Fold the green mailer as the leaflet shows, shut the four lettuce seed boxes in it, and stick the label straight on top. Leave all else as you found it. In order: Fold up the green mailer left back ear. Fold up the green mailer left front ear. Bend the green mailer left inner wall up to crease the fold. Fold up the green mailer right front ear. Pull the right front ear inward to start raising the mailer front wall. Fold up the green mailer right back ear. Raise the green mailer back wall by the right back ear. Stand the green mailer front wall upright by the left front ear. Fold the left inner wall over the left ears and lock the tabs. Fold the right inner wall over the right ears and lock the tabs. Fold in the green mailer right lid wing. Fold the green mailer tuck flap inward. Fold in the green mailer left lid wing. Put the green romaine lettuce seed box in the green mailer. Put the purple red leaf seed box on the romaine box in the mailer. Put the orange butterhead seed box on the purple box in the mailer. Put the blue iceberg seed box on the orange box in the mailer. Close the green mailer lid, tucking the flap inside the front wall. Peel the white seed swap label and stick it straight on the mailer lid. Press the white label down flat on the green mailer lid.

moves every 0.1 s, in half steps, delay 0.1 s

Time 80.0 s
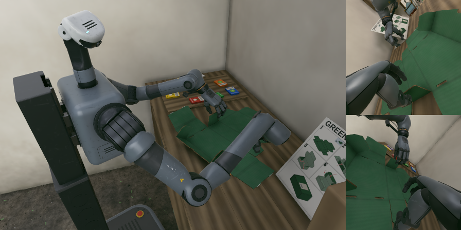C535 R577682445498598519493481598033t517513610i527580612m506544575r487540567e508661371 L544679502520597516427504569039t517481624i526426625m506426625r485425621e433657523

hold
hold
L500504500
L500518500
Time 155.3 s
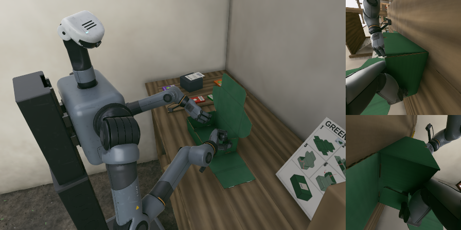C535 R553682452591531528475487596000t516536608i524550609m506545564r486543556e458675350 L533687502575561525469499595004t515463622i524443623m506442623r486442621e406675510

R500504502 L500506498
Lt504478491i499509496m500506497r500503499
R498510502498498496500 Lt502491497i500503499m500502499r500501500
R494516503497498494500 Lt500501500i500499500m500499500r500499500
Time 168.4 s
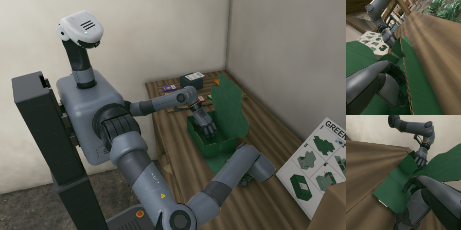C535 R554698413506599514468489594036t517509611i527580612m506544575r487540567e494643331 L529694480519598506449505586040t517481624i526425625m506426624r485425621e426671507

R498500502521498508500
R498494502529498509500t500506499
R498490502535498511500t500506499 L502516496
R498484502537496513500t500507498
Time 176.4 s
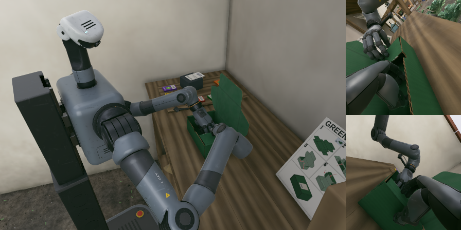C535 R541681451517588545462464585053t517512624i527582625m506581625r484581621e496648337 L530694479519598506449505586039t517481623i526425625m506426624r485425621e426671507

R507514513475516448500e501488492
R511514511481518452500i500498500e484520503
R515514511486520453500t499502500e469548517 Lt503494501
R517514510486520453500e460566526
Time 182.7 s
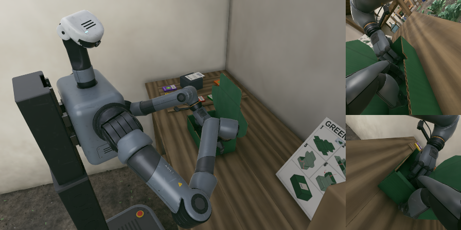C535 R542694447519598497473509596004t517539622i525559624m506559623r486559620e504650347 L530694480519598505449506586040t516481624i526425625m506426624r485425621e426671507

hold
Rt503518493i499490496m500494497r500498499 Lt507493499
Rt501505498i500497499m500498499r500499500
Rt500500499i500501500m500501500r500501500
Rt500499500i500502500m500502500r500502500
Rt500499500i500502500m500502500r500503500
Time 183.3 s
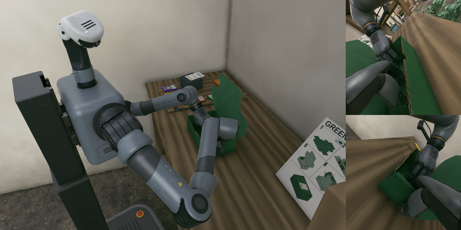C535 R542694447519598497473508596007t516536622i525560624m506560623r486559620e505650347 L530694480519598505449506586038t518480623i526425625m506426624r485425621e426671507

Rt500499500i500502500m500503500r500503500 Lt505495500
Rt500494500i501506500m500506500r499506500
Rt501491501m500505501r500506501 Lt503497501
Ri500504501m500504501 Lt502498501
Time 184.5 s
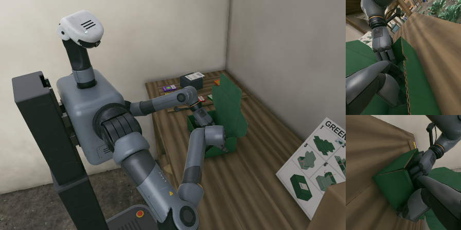C535 R546690450556581515473501596026t517526624i525568625m506568624r486568621e493655340 L530694479519598504449506586037t518479623i526425625m506426624r485425621e426671507

R508498501509500465500e444532503 Lt499503500
Re478512502
Lt499504500
hold
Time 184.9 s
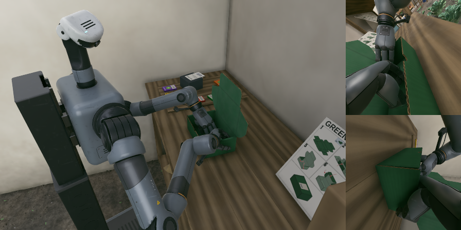C535 R548688451576562521473500596026t517526624i525568625m506568624r486568621e481661339 L530694479519598504448506585038t518479623i526425625m506426624r485425621e426671507

R502502502500500500500 Lt499504501
hold
R502506502
R504514504 Lt499504501
R504518504 Lt498505501
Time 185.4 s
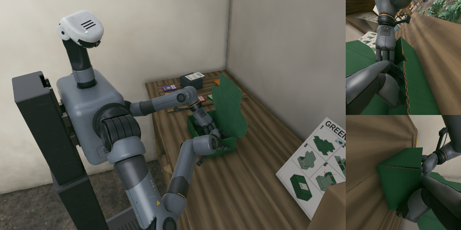C535 R548689451576562522473499596026t517526624i525568625m506568624r486568621e481662340 L530694479519598504448506585038t517480623i526425625m506426624r485425621e426671507

R504520502
R504524500
R506528499498502498500 Lt499506501
R506532499
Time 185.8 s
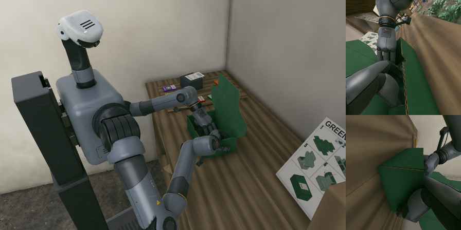C535 R548690451575563521473499596026t517526624i525568625m506568624r486568621e481662340 L529694479519598504448507585038t517480624i526425625m506426624r485425621e426671507

R506534499
R508536497
R508538497 Lt500507500
R508538497
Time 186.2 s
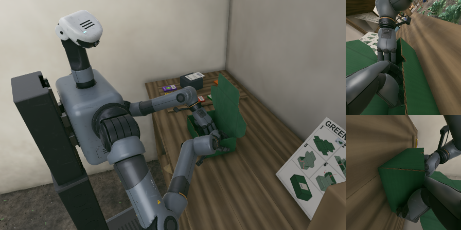C535 R547691451573565521473499596026t517526624i525568625m506568624r486568621e482662340 L529694479520598504448507585038t516479624i526425625m506426624r485425621e426671507

hold
Lt500508501
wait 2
R510534497 L503514508t500509501
R510534499 L503514510 B500500498
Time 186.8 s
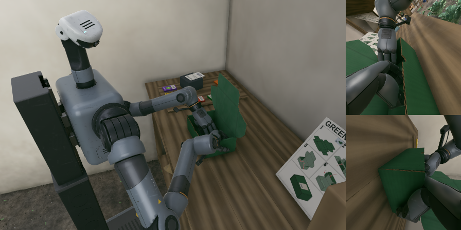C535 R547691452573566520474500596026t517526624i525568625m506568624r486568621e483662341 L529694479520598504449507585038t516480623i526425625m506426624r485425621e426671507

R510534501503498488500 L503514512 B500500496
R510534501 L501514512500498500500 B500500493
R510534501 L501514514t500509501 B500500490
R508534503503498488500 L499514514498498502500t500509501 B500500488
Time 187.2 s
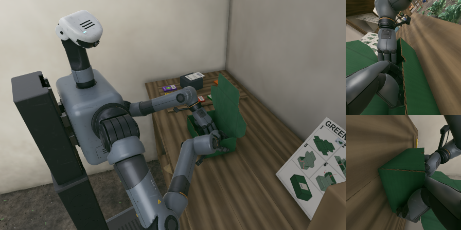C535 R547691451573566519475500597026t517526624i525568625m506568624r486568621e482662341 L530694478520598504449507586040t517482624i526425625m506426624r485425621e426671507

R509534505 L499514516498496502500 B500500486
R509534507503494490500 L498516520 B500500485
R507536509505492489500 L496516522500496502500t500504500 B500500483
R507534513505490489500 L494516525500494502500 B500500481
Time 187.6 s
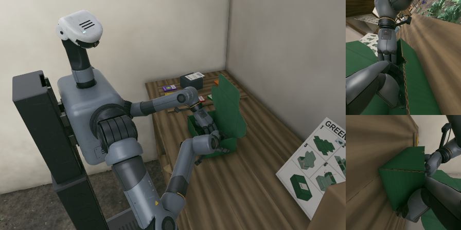C535 R548691450574565517477500597026t517526624i525568625m506568624r486568621e480664341 L530694477520598504450506587044t516486624i526425625m506426624r485425621e428671507

R506534518503490490500 L492514527498494500500t501502500 B500500480
R506534522503488490500 L491514531498494500500t501500500 B500500479
R504534526505488489500 L489514535498492500500t501499500 B500500479
R503534528505488487500 L489514537498492502500t502498500 B500500478
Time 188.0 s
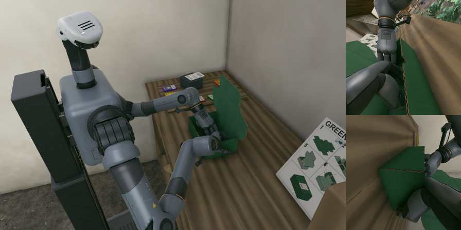C535 R548691448574565516479500598026t517526624i525568625m506568624r486568621e478665340 L531694475520598504451507587043t516485624i526425625m506426624r485425621e429672508

R503534530503486490500 L489514537498492502500t502498500 B500500477
R503534532503486490500 L487514537498492500500 B500500476
R503534532503488490500 L487514537498490500500t502498501 B500500476
R501534534503488490500 L486514539498490502500t501497501e468508503 B500500476
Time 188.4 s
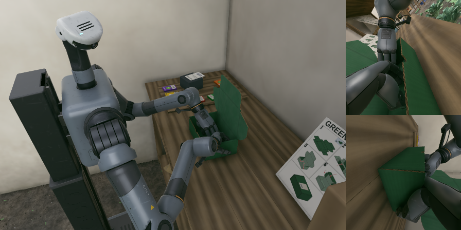C535 R548691447574565516479501598026t517526624i525568625m506568624r486568621e477666340 L531694475520598504452507587042t516484624i526425625m506426624r485425621e430673509

R501534536505486489500 L486514539498490502500 B500500476
R501534536505486489500 L488514539498492500500t502497500 B500500476
R501534536503486490500 L488514539498492500500 B500500476
R502534538503488490500 L486514539498490500500t502497500 B500500476
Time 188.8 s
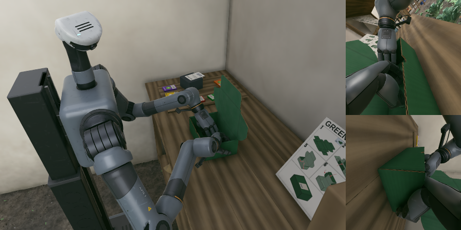C535 R548691447574565516478500598026t517526624i525568625m506568624r486568621e477666340 L531694475520598504452506587040t516482624i526425625m506426624r485425621e430674510

R502534538503488490500 L486514539498490502500t502497500 B500500477
R501532536503488490500e494516521 L488514539498490502500 B500500479
R501532536503488490500 L488514539498490500500t503497500 B500500480
R501532536503488490500 L487512537498492500500 B500500481
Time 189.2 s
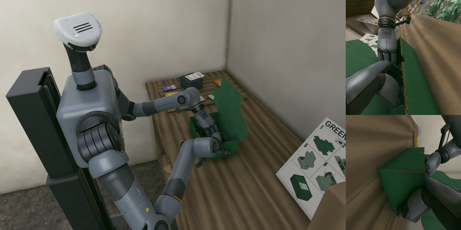C535 R548691447574565517478500597026t517526624i525568625m506568624r486568621e475667341 L531694475520598504451506587039t516481624i526425625m506426624r485425621e430674511

R501532534503490490500 L489512535498492502500 B500500482
R501532532503492490500 L489512533498492502500t503499500 B500500484
R503532532501492490500 L489512533498492500500 B500500486
R503532530501492490500 L491512531498494500500 B500500487
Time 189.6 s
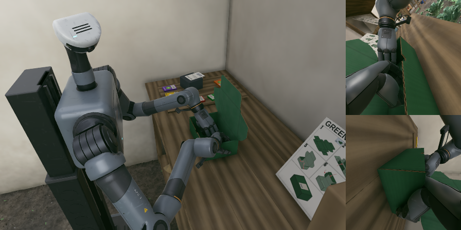C535 R548691448574565518476500597027t516525624i525568625m506568624r486568621e475667342 L531694476520598504451506587037t517478623i526425625m506426624r485425621e430674512

R503532528503494490500 L490512527498494502500t503501500 B500500489
R502532524503494490500 L492512525498494502500t503503500 B500500491
R504532522t501503500 L492512523t503504500 B500500494
R504532522501496490500 L494510521498496502500t503506501e482504496 B500500495
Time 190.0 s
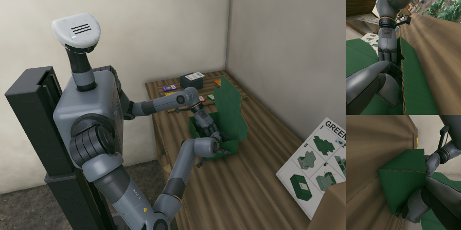C535 R548691448574565519475499597029t516522624i525568625m506568624r486568621e475667343 L530694477520598504450507586034t517476622i526425625m506426624r485425621e429674513

R504530520t501505499 L496510518t502507501
R504530518501498490500t501507499 L497512516498496500500t501507501
R503530516 L499512516t501507501
R503530512t501508499 L501512514t501508501
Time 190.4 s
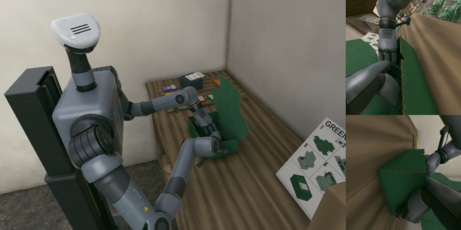C535 R548691450573565521473500596029t517522624i525568625m506568624r486568621e476666343 L529694478520598504448507585036t518478623i526425625m506426624r485425621e427674512

R505530510t501508499 Lt500508502
Rt501509499 L503512508500500502500
Lt499508501
Rt501509499 Lt499509501
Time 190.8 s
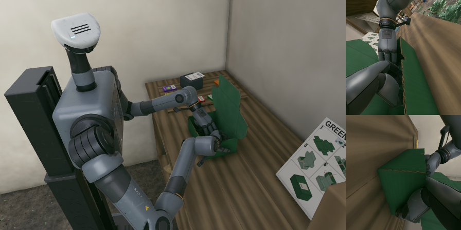C535 R548691451573565521473500596028t517523624i525568625m506568624r486568621e476666344 L529694479520598504448507585037t518479624i526425625m506426624r485425621e427674512

Rt501510498 Lt498509501
Lt498510501
Rt501511498
R504504504500500500500 L504504504
hold
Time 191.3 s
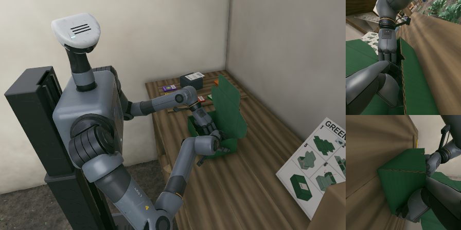C535 R548691451573565520473500596027t516524624i525568625m506568624r486568621e476666344 L529694479519598504448506585042t517483624i526425625m506426624r485425621e427674512

Lt500503500
hold
R500510500t500503500i500495500m500496501r500496500 L502508502t499506499i501494500m500493500r499494500
R502524500503500492500t500501500r500495500 L506512503t500513498i501489500m500488500r499489500
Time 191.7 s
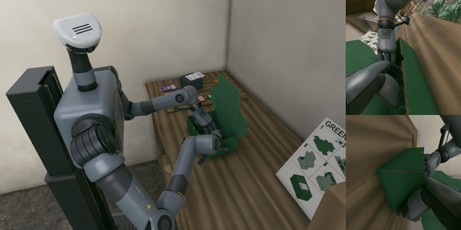C535 R549691452573566520473500596023t517527624i525567625m506567624r486567621e477666344 L529694479519598504448506585047t517487624i526424625m506424625r485423621e427674513

R502534500503502490500t500499500i499495500m500495500 L507510505t500520498i501484500m500484500r499485500
R502536498t500504499i500499499m500499499r501494500 L507494505t499522498i501487500m500487500r499487500
Rt501514497i500495498m500498499 L505482506t500518498m500492500
Rt502525492i499489496m500495497 L504484504t500502500
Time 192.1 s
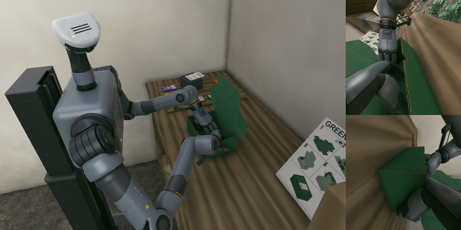C535 R549691452573565520474500597018t516527624i525562624m506563624r486560621e477666345 L530692480519598504448507585086t516509622i528407625m506407625r483407621e428674513

R505512493500498496500t504534486i499484494m500492496 Lt501493502
R508462483499498512500t504526488i499489495m500494497r500495498 Lt501491502
R508412473501498532500t504524490i499488496m500494499e552444471
R493388463505498554500t504522491i499489496m500495499r500494498e560430470 Lt500497500
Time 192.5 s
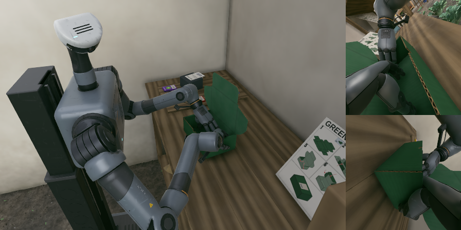C535 R549684449563576519473498596005t516537622i524557622m506560623r486562621e484660342 L531691480520598503448507585080t517502624i528405624m506406625r483406621e429674513

R486396453512496567500t504520492i499491497r500495498e546436472
R501402446525496572500t503516494i499493497m500496498r500496499e526454476 L496518504504500504500i499508502
R536420438540500565500t502510496i500496498m500498499 L502524500i499514503
R578446431559504551500t502507497i500497499m500499499r500496499 L505526487509502507500i498519504
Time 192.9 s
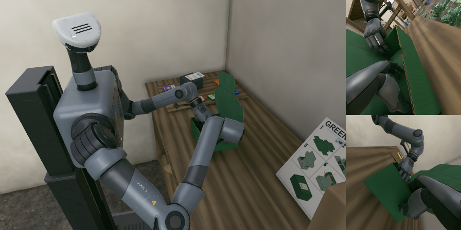C535 R548669439519593532479472594010t516535622i525562624m506561624r486564622e490651338 L531688478522598500449512585073t518489624i529393622m506406625r483406621e429674513

R610464426572510540500t502507498i499494499m500499499 L506526481t498513499i498521504
R630472428573514533500t503512496i499488497m500496498 L505526484509502505500t499524498i498518502
R622476453563512526500t504522493i499482495m500492497r501488496 L503524490504502504500t502537498i500505500
R580482517540506516500t504520493 L501522492t503540496i500496500
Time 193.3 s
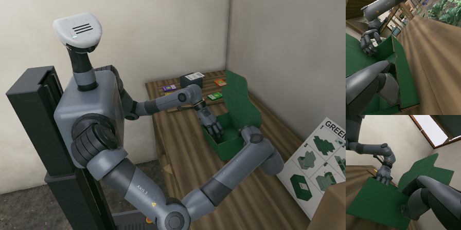C535 R565667432498576565492435576015t514534622i525565625m506566626r485575625e490654344 L534688471520598503451507587048t512475624i527415625m506406625r483406621e434674511

R500494500500500500500 L500500502500500500500t504543494i501492500
R482490482496502496500r501483495 L492498503t506543492i501490499
Rr501487496 Lt507535491i501493499
R513486485 Lt508526492i500498500
